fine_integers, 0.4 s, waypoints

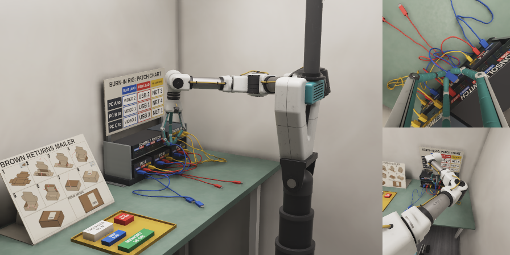R 684 -248 154, 5 2 -100, 97 24 5, 13, tips 0 -8 199, 18 9 200, -9 5 200. Base. Camera -510 1583 781, 50 -83 -25, -86 -51 0
68427,-24802,15371,19235,24546,697,1272,0,-807,19940,1751,891,20049,-924,513,20009,0,0,0

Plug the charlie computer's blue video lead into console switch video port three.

70448,-24779,14719,19264,24373,720,0,0,-388,19792,-845,56,19148,1607,175,19036,6,-15,3
